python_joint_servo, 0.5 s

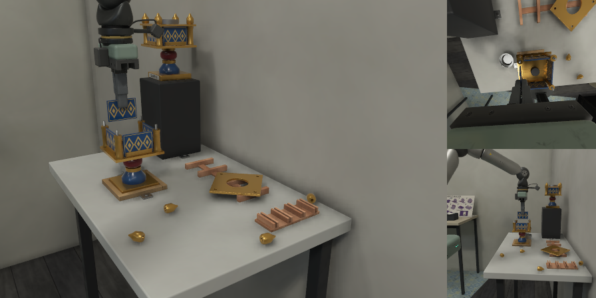R joints -33 24 -12 92 6 64 21, 523 213 184, 0 0 -100, -3 -100 0, 2. Torso joints 499. Base. Camera 230 -583 357, 55 77 -32, 82 -57 1
arm.servo_j([-0.578, 0.420, -0.215, 1.613, 0.098, 1.116, 0.367])
arm.gripper.move(0.002)
torso.move(0.499)
base.move(0.000, 0.000, 0.000)

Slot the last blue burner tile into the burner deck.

arm.servo_j([-0.575, 0.430, -0.211, 1.632, 0.103, 1.086, 0.361])
arm.gripper.move(0.000)
